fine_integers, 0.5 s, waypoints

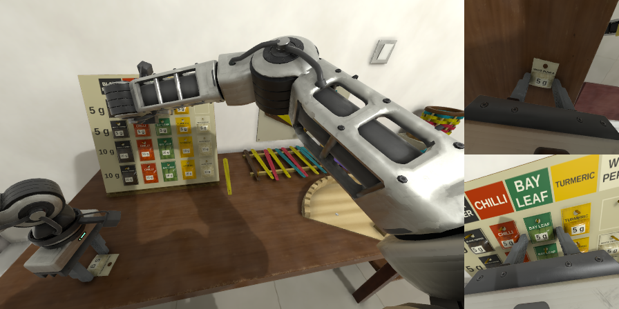R 680 -26 278, 91 -24 -34, -26 -97 0, 58. L 412 187 13, 0 0 -100, -93 36 0, 45. Base. Camera 122 -37 421, 77 -35 -53, -41 -91 0
68047,-2630,27787,24386,-3171,17073,5773,41210,18717,1332,-17723,25919,39,4455,0,0,0

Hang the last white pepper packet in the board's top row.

66054,-2358,28505,24390,-3181,17070,5773,41439,18150,4143,-17921,25617,-297,4162,0,-2,-2
